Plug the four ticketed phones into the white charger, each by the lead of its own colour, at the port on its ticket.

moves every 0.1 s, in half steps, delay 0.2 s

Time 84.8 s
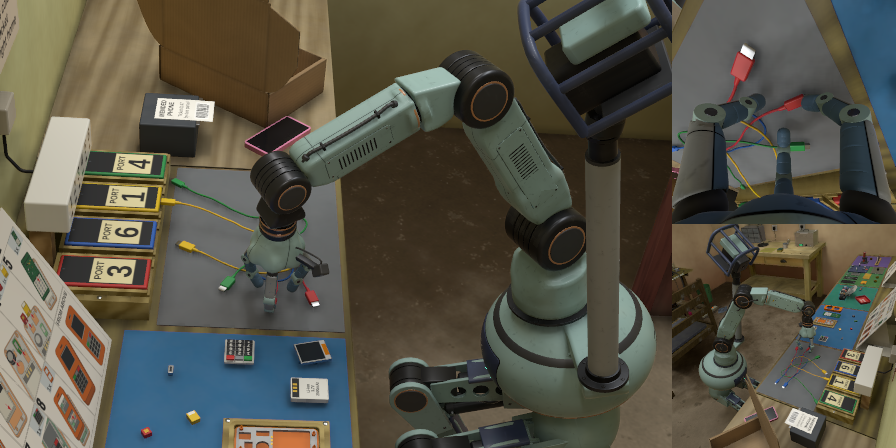C538 R501806593501599515409507458047t500467647i527516646m472516646e574718622

R500506500i503501501
R500508500500500500500i503501502
hold
R500506502i503501502
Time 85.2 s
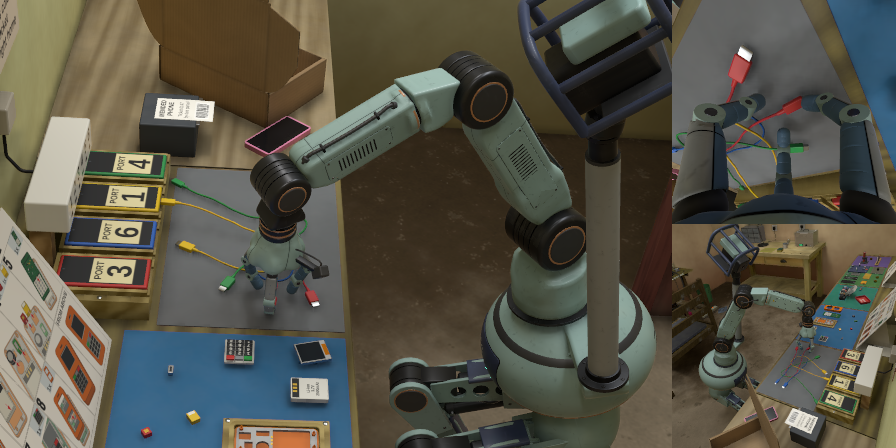C538 R501807592501599514409507458047t500467647i527516646m472516646e574719622

Ri503501502
hold
Ri503501502
hold
R500506502504500500500
R500506500506500499500t500505500i502501501m504498500
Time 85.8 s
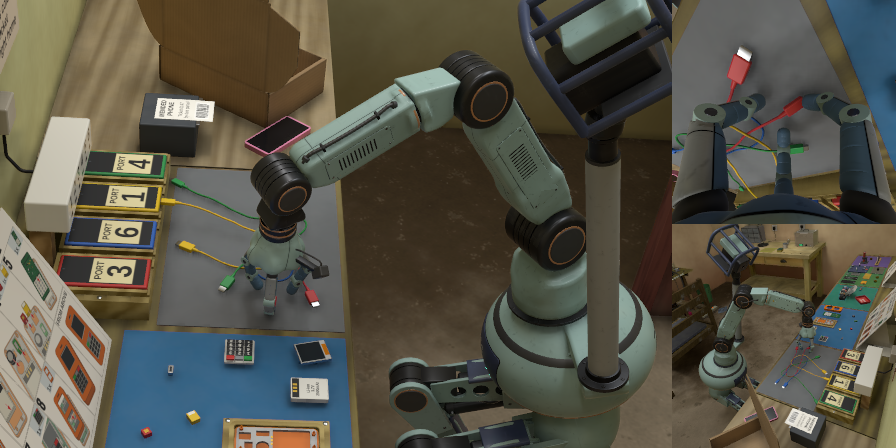C538 R501807592501599514409506458048t500467647i528516646m472516646e574718622

R500506500i501500500
Rt500505500i501500500m504498500
Rt500505500m504498500
Rt500505500i501501501m504498500
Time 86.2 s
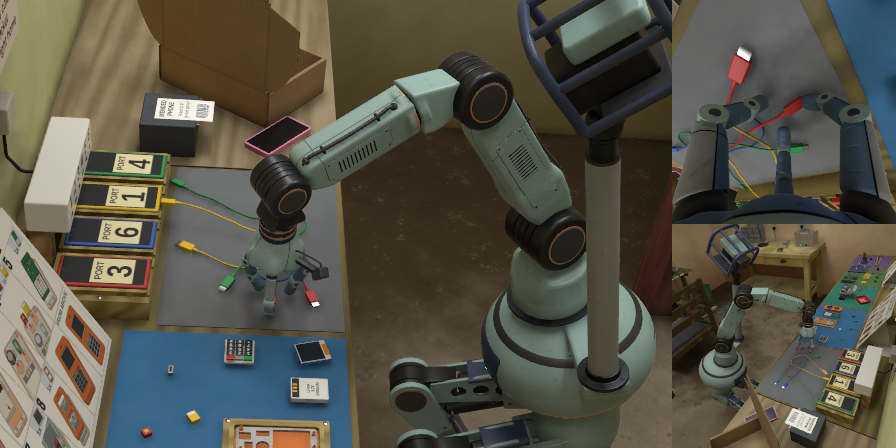C538 R501807592501599515409507459043t500472647i528516646m475514646e574719622

Rt500505500m504498500
Rt500505500m504498500
Rt500505500m504498500
Rt500505500m504498500
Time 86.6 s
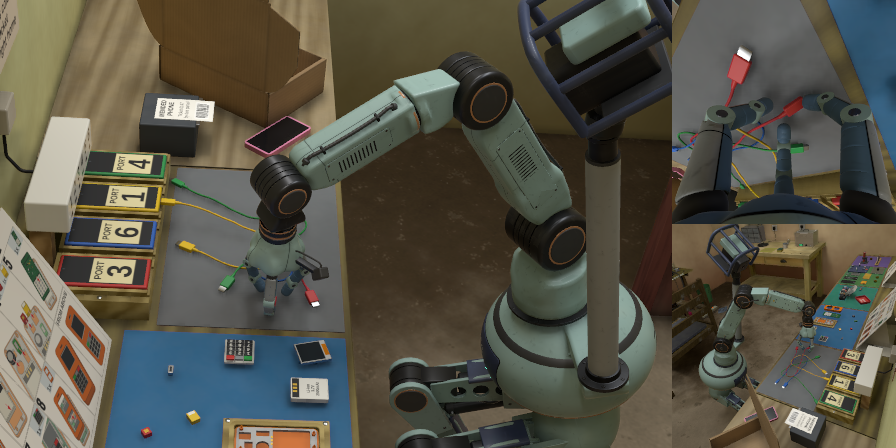C538 R501807592501599516409507459036t500478647i528516646m480512646e574719622

Rt500505500m504498500
Rt500505500m504498500
Rt500505500m504498500
Rt500505500m504498500
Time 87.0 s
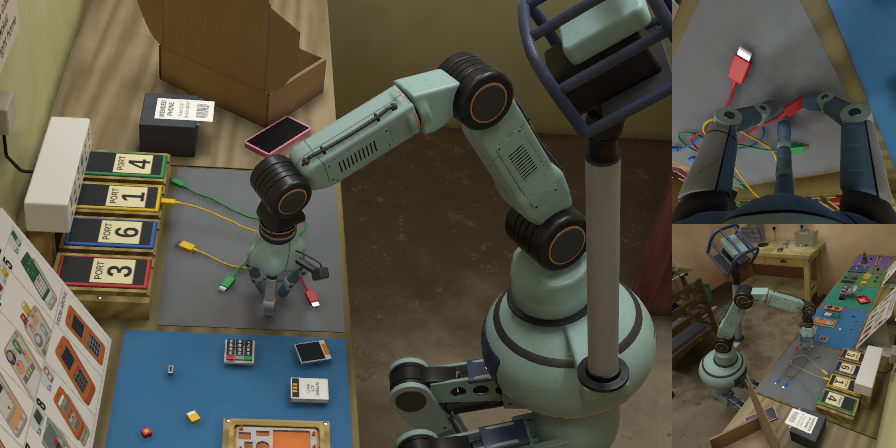C538 R501807592501599516409507459028t500484647i528516646m484509646e573719622

Rt500505500m504497500
Rt500505500m504497500
Rt500500499m504497500
Rt500499499m504498500
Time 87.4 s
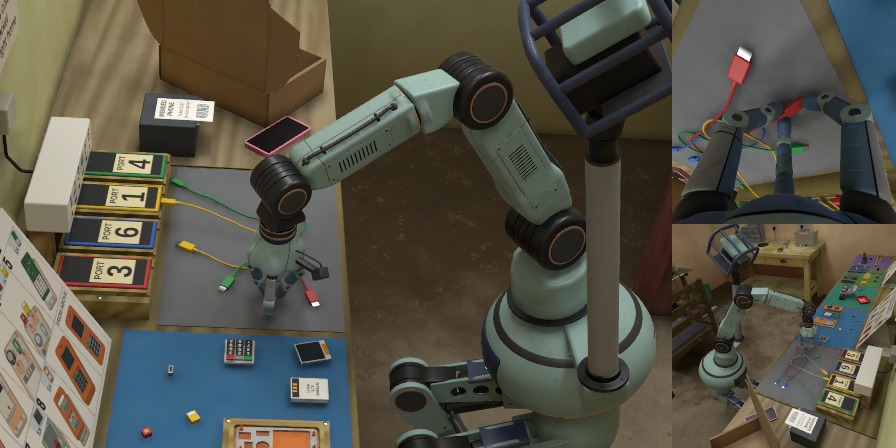C538 R501807592501599516409507459021t500490647i528516646m489507647e574719622

Rm505497500
Rt500503499i499499500m502499498
Rm502499498
hold
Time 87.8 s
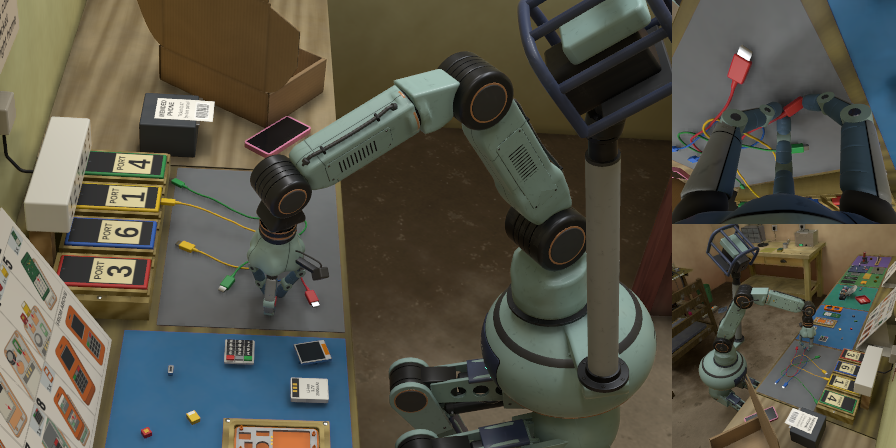C538 R501807592501599516409507458019t500489647i528516646m492504648e574719622

hold
Rt500505498i496497500m506497497
R500500500t500507497i493496499m508495495
R500498500t500507496i492495498m509494494
R500498502t500508496i491495497m510494494
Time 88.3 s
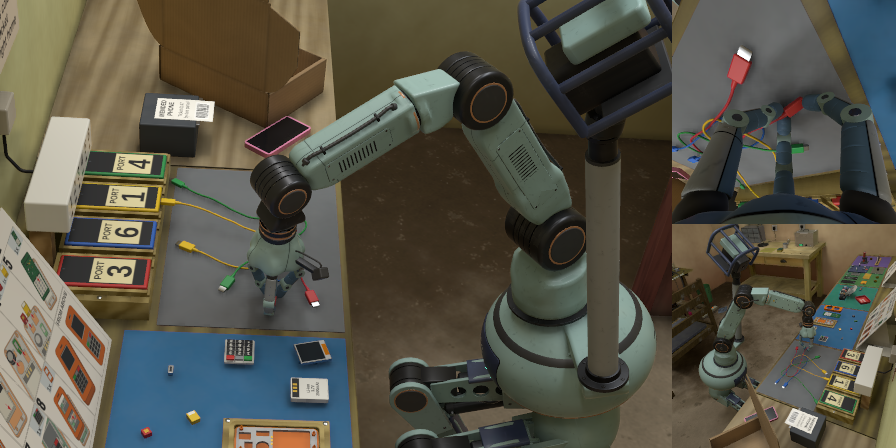C538 R501807592501599516409507459018t500490646i528516645m492505647e573719622

R500498502i491495497m510493494
Rt500506497i493496498m508494495
Rt500505498i495497499m507495496
hold
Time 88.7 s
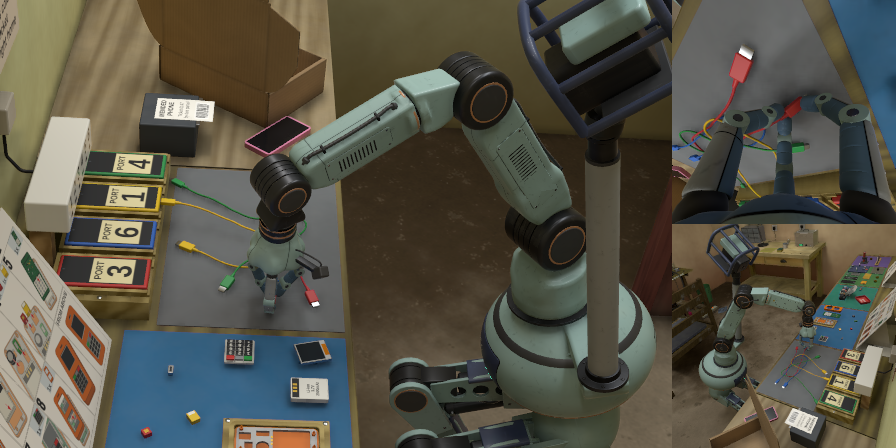C538 R501806593501599516409507458015t500492646i526515645m493505646e574719622

hold
R498494498500504500500
R494488499500508500500
R488482499500520504500
R480476498501532506500
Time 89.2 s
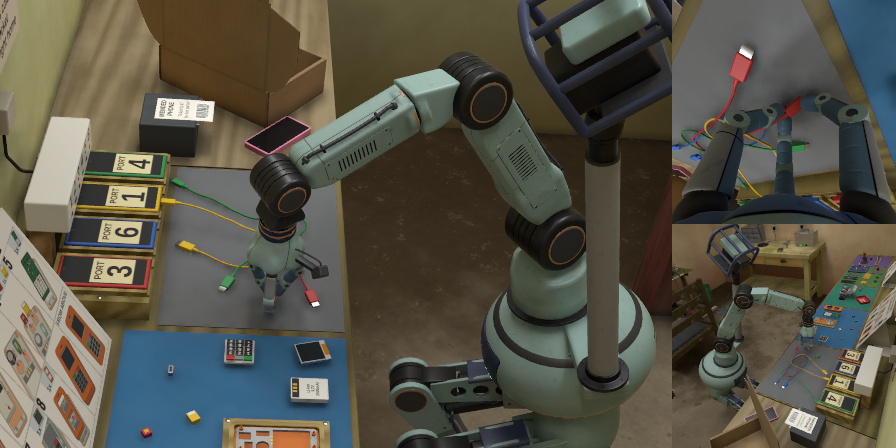C538 R501806592501599516409508460015t500491646i526515646m493505646e573719622

R472478498499544510500
R466482499497552514500
R462486499494554519500
R462490497492552523500t500507497i493496498m509494495
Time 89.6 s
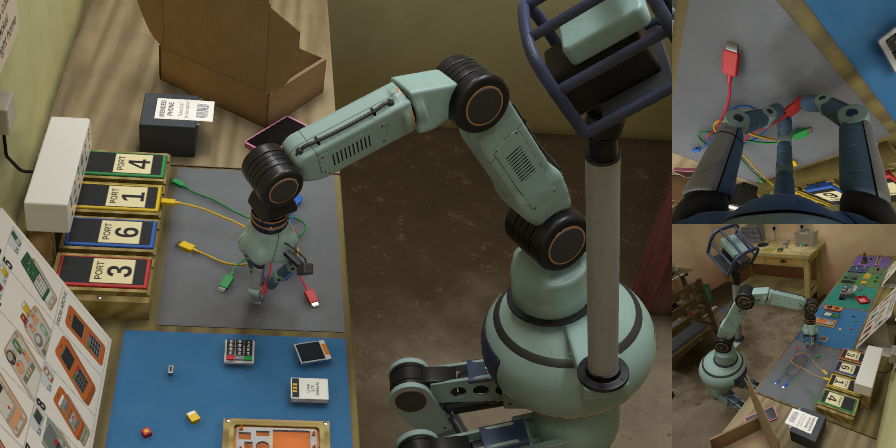C538 R497801592500599516402503481015t500491646i526515646m493505646e572720621

R464494497488550527500t500508496i492495497m510493494
R464496499485550531500i491495497
R464498501483548532500t500508496m511493494
R462500499481544532500
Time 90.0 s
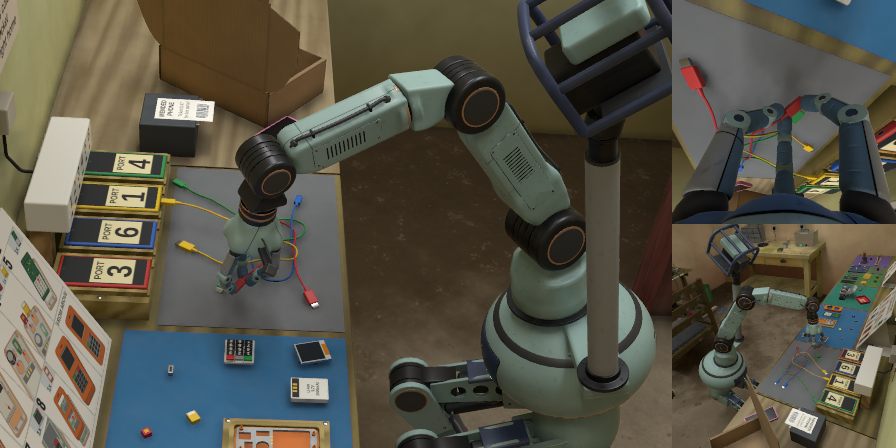C538 R488799591489599512403487522015t500492646i526515646m493505646e571720622

R460504499479542534500
R460504499475542534500
R456506500473540532500
R452508500472538530500
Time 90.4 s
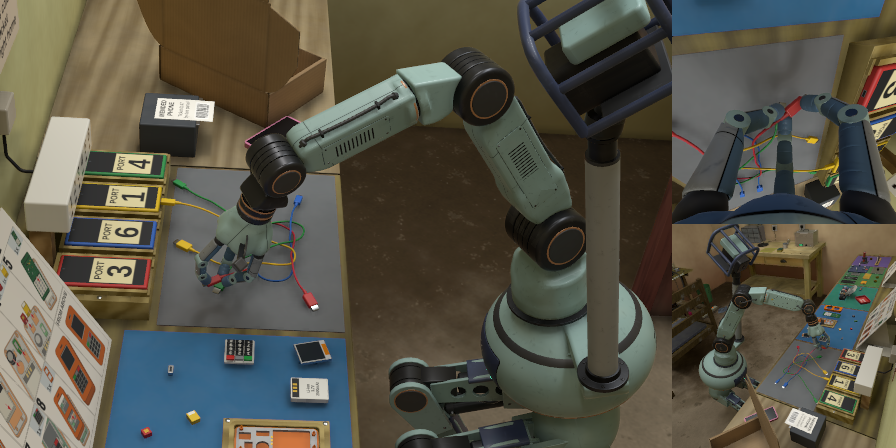C538 R479799591468595505422471556015t500492646i526515646m493505646e575718624

R452512498476530526500
R456512498482522522500
R466510499489512513500t500507497i492496498m509494495
R478506500495504506500t500506498i494497498m507495496
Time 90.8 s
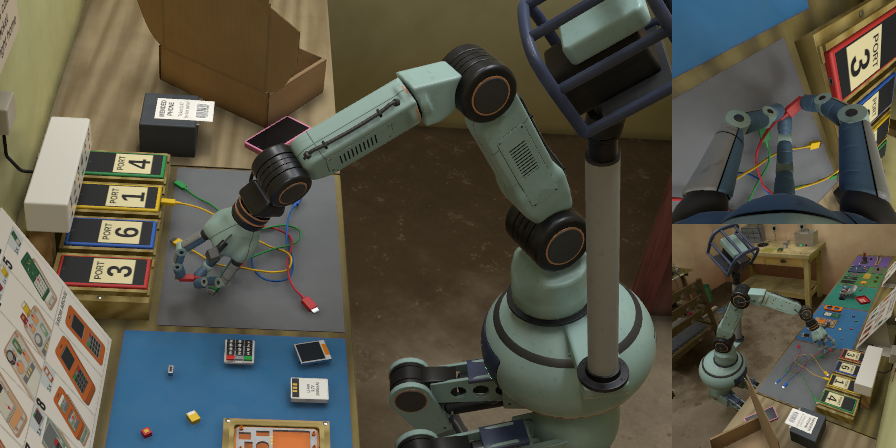C538 R468801591448586499448470580015t500492646i526515646m493505646e575717625

R490502499498502504500
Rt500506497m508494495
R500500500i493496498
hold
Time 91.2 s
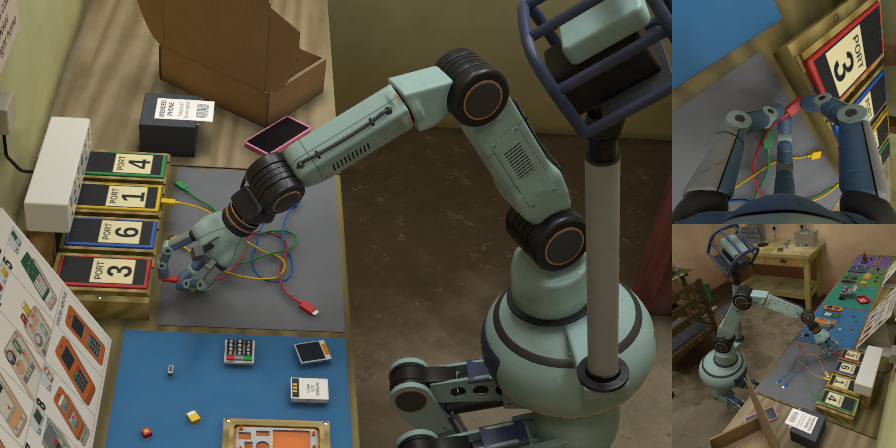C538 R463802591443582497455471585015t500492647i526515646m493506647e573719624

hold
R498500500
R494500499
R490500499
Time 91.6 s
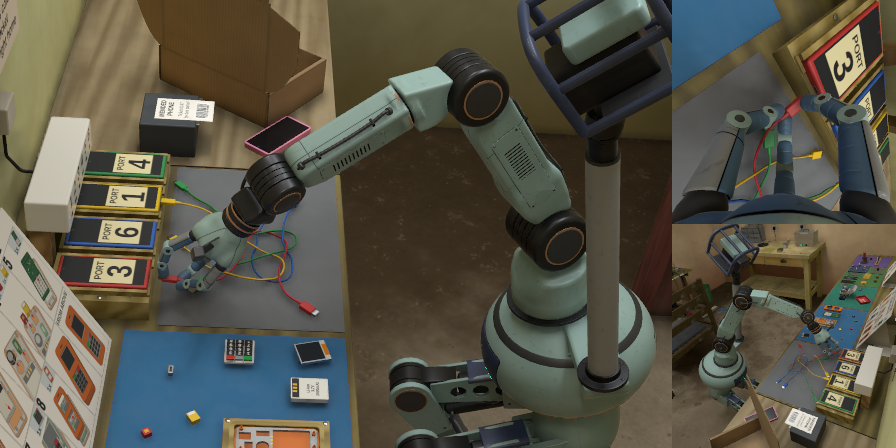C538 R463802591442582498455471585015t500492646i526515647m493506646e573719624

R490500501
R490500501
R490500501
R490500501
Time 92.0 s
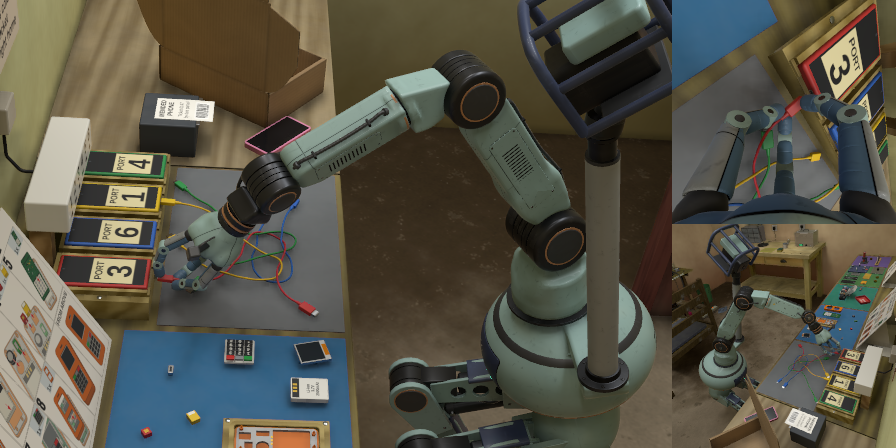C538 R461802591442582498455471585015t500492646i526515647m493506646e571720624

R492500501
R494500501
R494500499
R494500499
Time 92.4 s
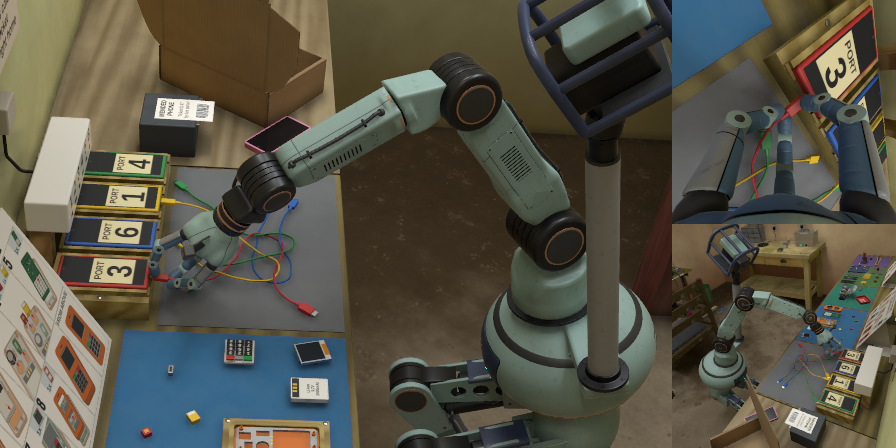C538 R459802591442582498455471585015t500492646i526515646m493505646e570721624

hold
R496502500t500508496i492495497m510493494
Ri491495496m511493493
Rt500509495i490494496m512492493
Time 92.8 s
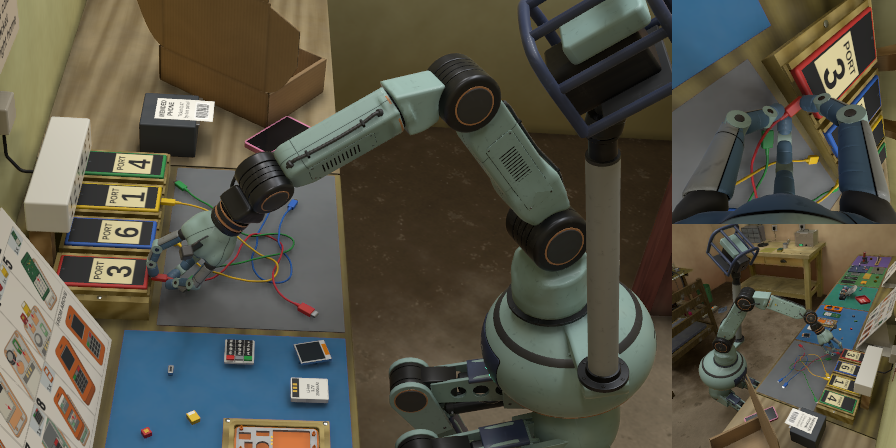C538 R458802591442582498455471585015t500492646i525515646m493505646e570721623

hold
hold
R498500500500500498500t500509496
R496500500500500496500
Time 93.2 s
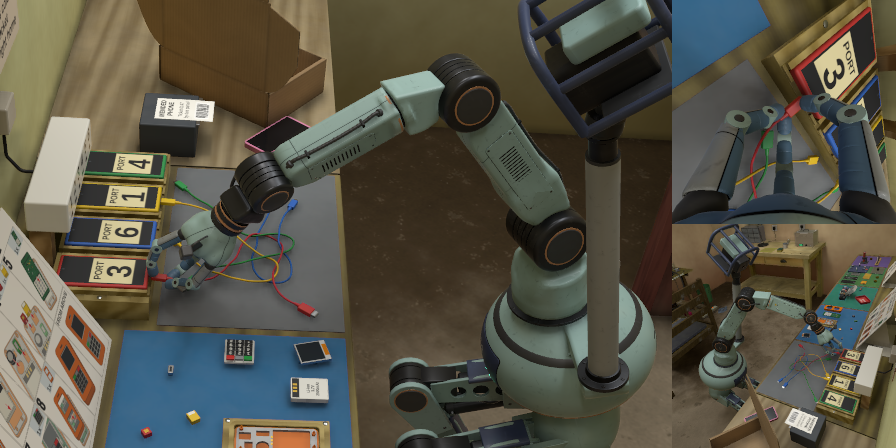C538 R458802591442582498455471585014t500492646i525515646m493505646e569721623

R496498500499500492500
R496498500501500488500
R496496498501500486500
R496496498501500486500
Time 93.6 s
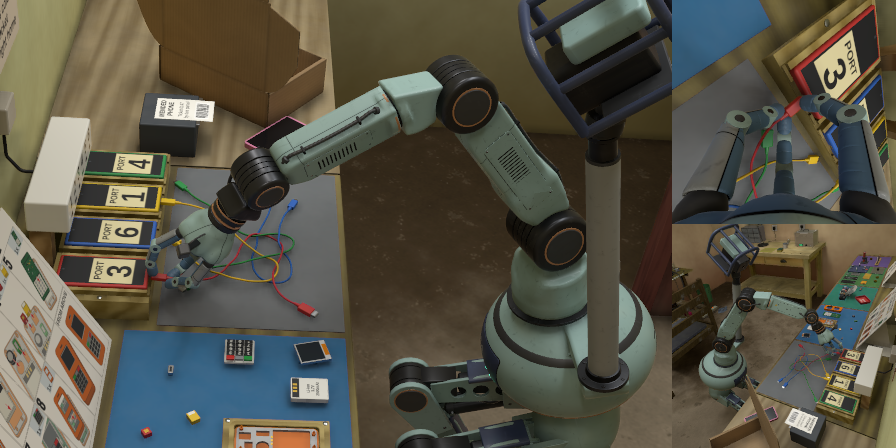C538 R458801591446584498454473585014t500492647i525514646m493505647e569722623

R494496501501498488500
R492498501499498492500
R492500499500500496500
R492500499
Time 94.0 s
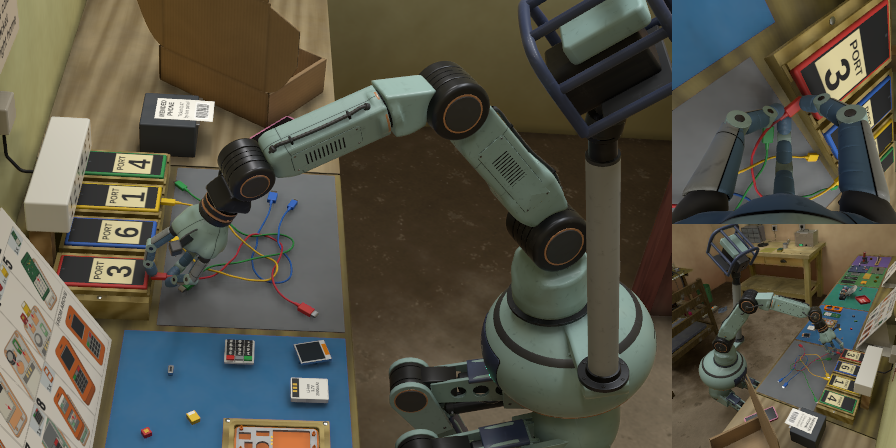C538 R458801591454589498451477584014t500492647i524514646m493504647e565724622

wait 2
Rt500510495
R496502498500500502500t500508496i491495497m510495494
R498502500501500506500t500501498i491494498m503499497
R498502500499500516500t500494500i490494500m496503500
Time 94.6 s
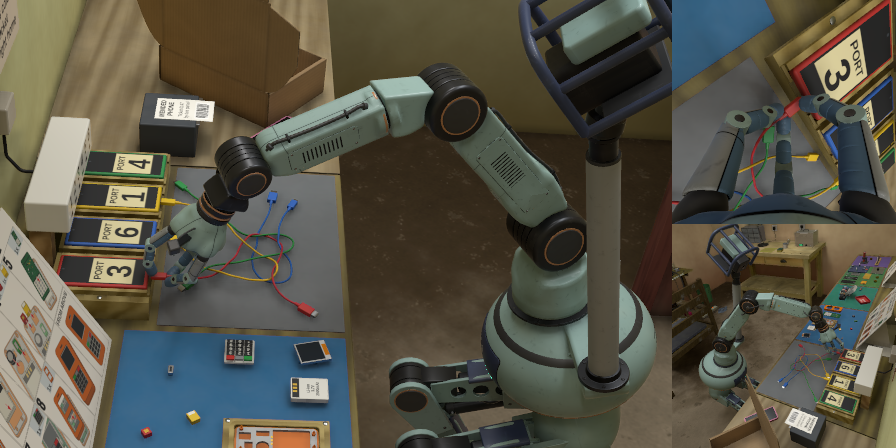C538 R458800591455589498451477584014t500491647i524514646m492504647e565725622

R498502500498500524500t500493500m494504500
R500502502499500530500t500493500i489495499m494505501
R504502502499502530500i490495498m496505500
R506502499500502526500t500499500i491496498m498503500
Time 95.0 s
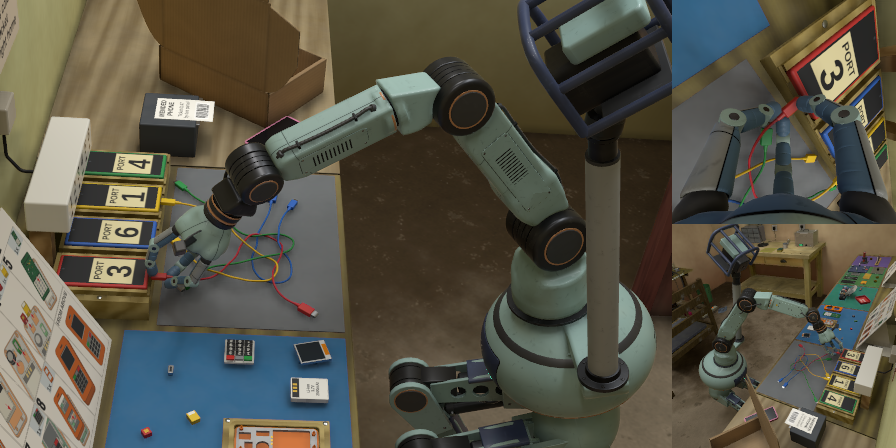C538 R457800591445584497454473584018t500486647i521512648m488505647e568722623

R506500499500500520500t500505500i494497498m504498500
R506500498i500500499m504497500
Rt500505500m504497500
R502500500t500505500m505497500
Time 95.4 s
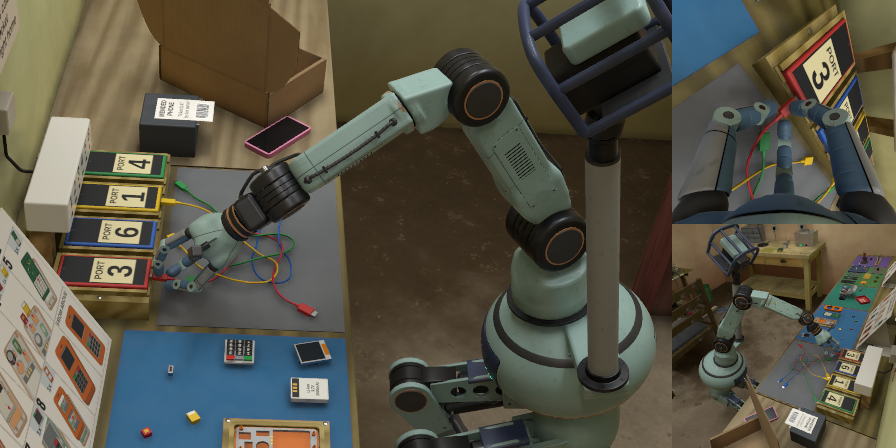C538 R458800591430571497461465585016t500484647i513508647m485509647e573718625

R502500500t500503500m500499499
R502500500t500503498i496497498m505497497
Rt500504497i493496497m507495495
hold
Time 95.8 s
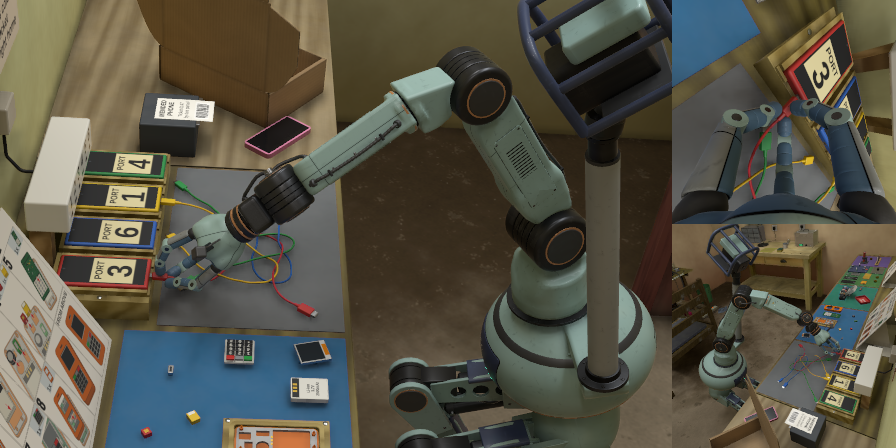C538 R458800591430571497461464585012t500489647i514509646m488507648e574718625

Rt500504498i494497498m507495497
hold
R498502500m506496497
R494502501
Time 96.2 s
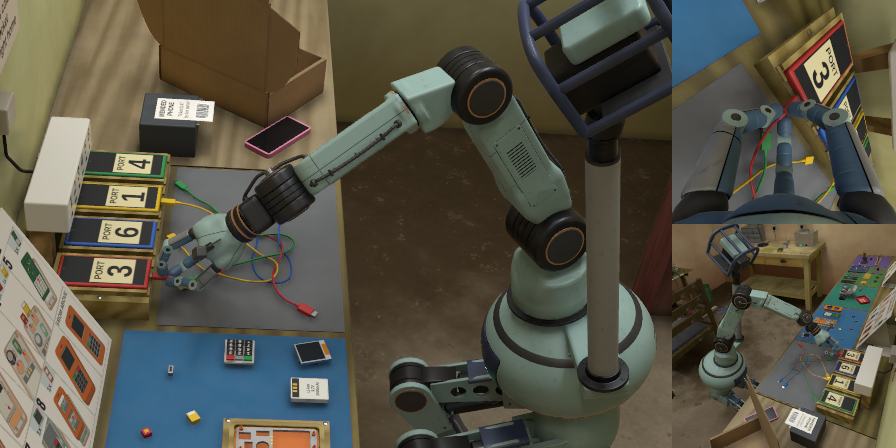C538 R458800591429571497461464585007t500490646i511507645m490506646e574718625

R492502501
R490500501
R490500501
R492502501
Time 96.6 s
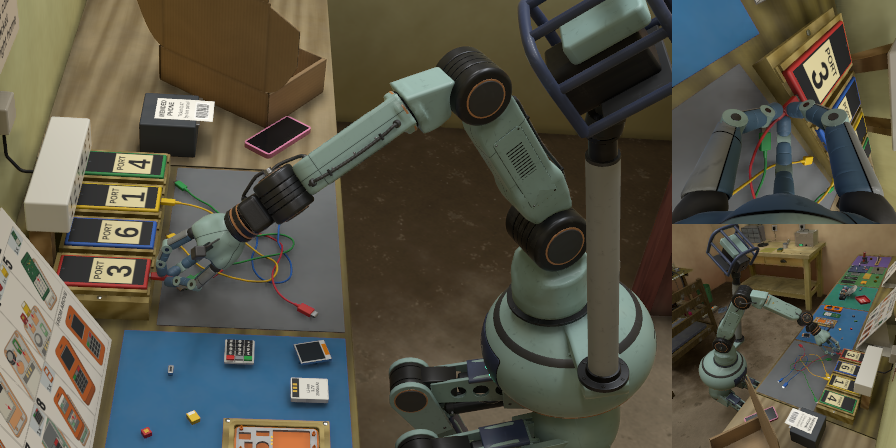C538 R458800591429571497461464585006t500490646i511506645m490505646e573718625

R492502501t500505498i496498498
hold
hold
hold
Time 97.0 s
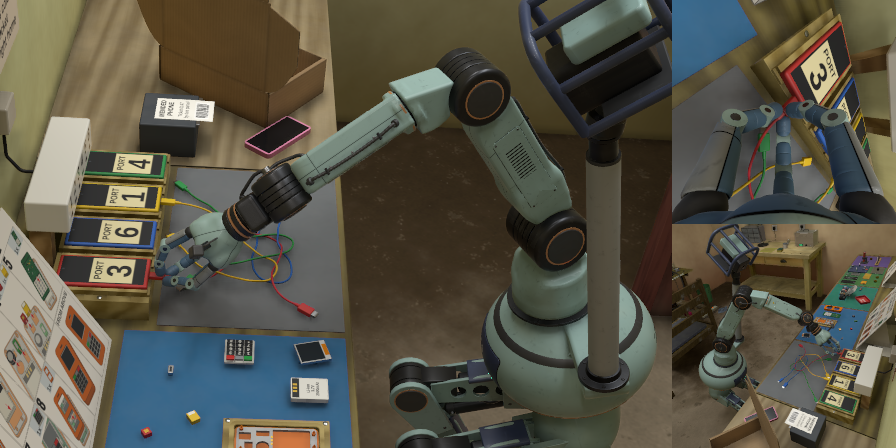C538 R457800591430571497461464585006t500489646i510505645m490505646e573719624

R494504501t500503498i497499499m505498497
R496504500t500498499i502501500m500501499
Rt500493500i506504501m495504500
R498502500t500492501i507505502m493505501
R502500500t500492501m493505501
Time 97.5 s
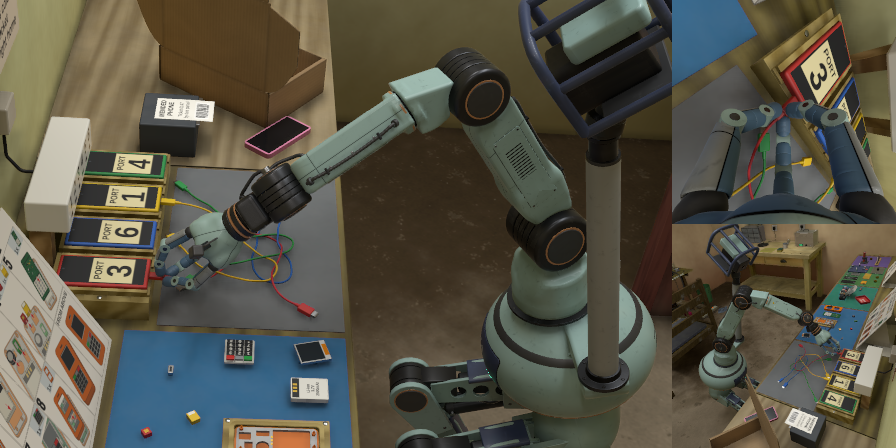C538 R457800591430571497461464585007t500488646i510505644m490505646e573719625

R504498500t500497501m496503501
R504498500m499501500
Rt500501500
hold
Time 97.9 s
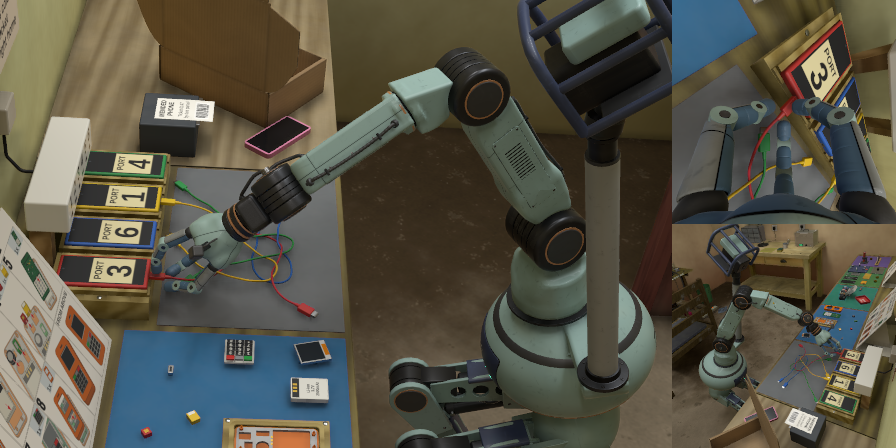C538 R457800591430571497461464585024t500480647i517510646m483510647e573718625

hold
R504492504500498500500
R509484507500494498500
R517476517501482492500
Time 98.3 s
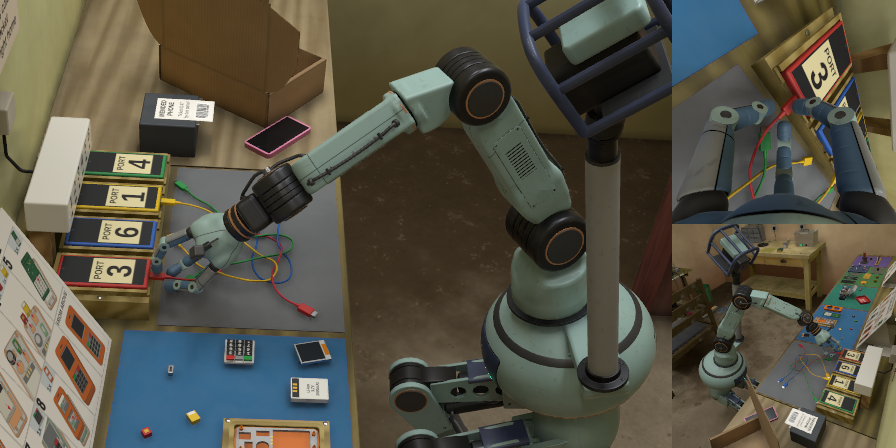C538 R458800591430571497460464585023t500480647i517510646m483510646e573718625

R522474524505472488500t500501500i499500500m501500500
R520480526505464488500t500504498i496497498m505497498
R516488523505460486500t500503500i497498500m503498500
R512494523503456486500t500504499i496497498m504497498
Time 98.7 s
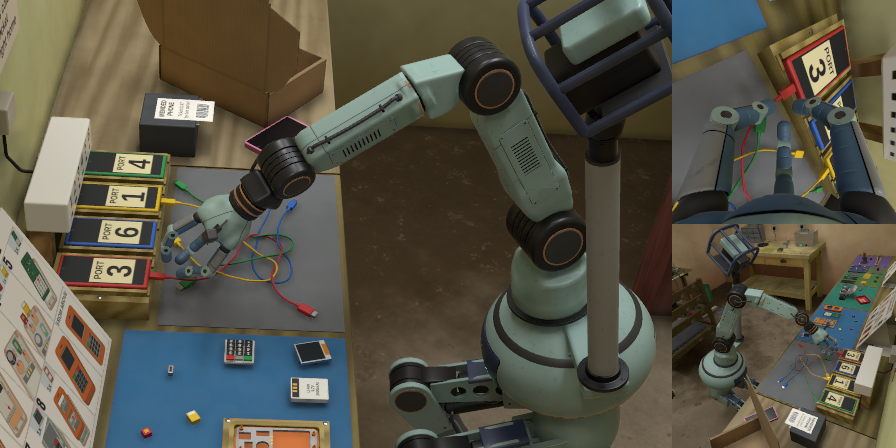C538 R462795595435575488446466577022t500481647i517510646m483510646e577715628

R514500523503448488500t500507497i491495496m509495496
R514504525501442492500t500501499i498499499m502499499
R512512521499444494500t500497501i504502502m496502502
R508516519500448498500i505503503m495503503
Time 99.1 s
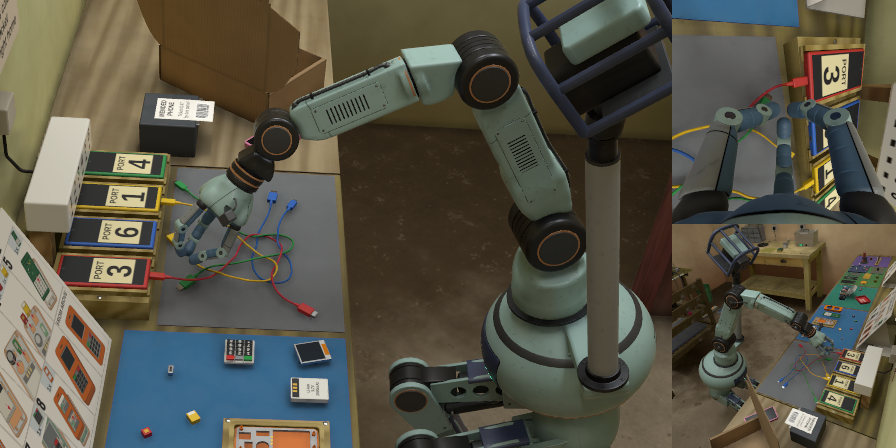C538 R465794600450581470420470552007t500488644i510505643m490505644e578715632

R505516512500464502500t500498502
R505514508500480502500
R504508504502490500500
hold
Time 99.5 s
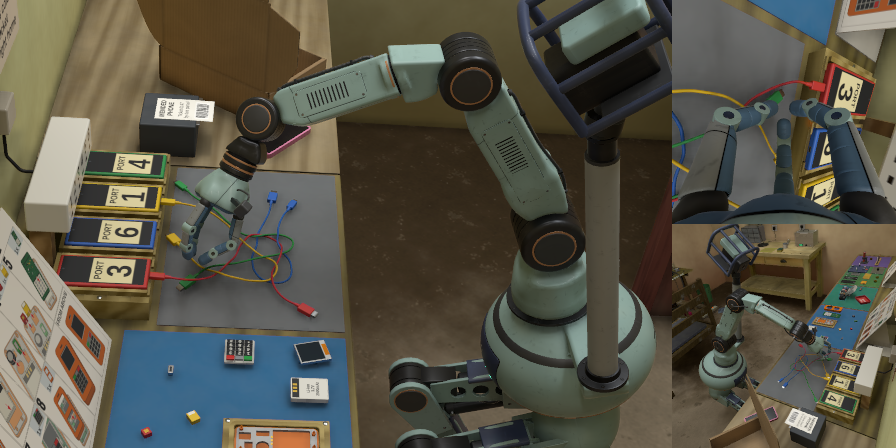C538 R467798603463582455407471524016t500484646i514508646m486508646e573718635

R500500498500500500500
hold
R500500500
R500502500
R500506500
R500512500500502500500
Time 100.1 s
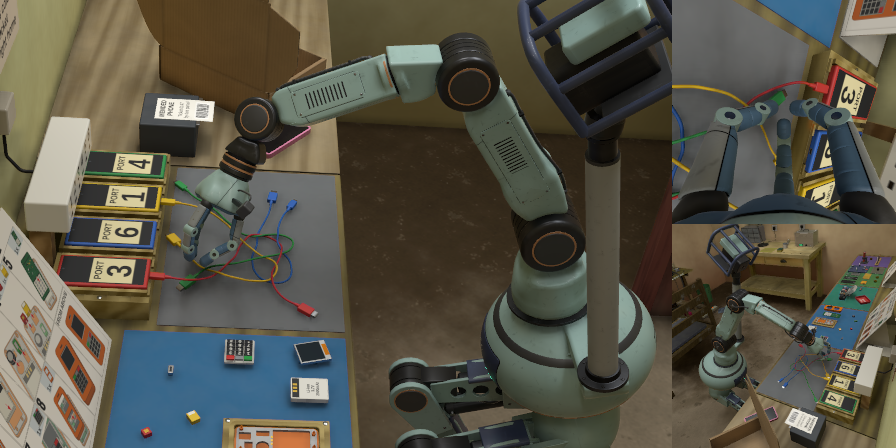C538 R468798603464582455407471521016t500484647i514508646m486508646e572718635

R500518500500504500500
R500524500500504500500
R500526500500504500500
R500524500500504500500
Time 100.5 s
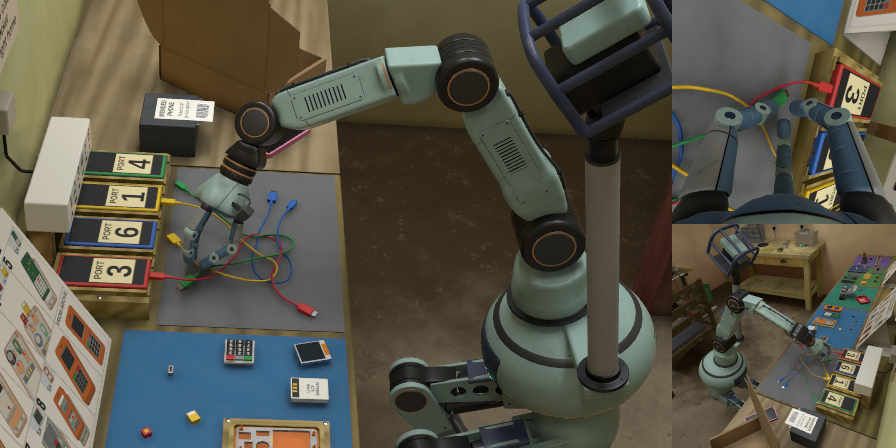C538 R468800603464582455407471523016t500484647i514508646m486508646e572718635

R502522500500504500500
R500518500
R500512500
R500508500
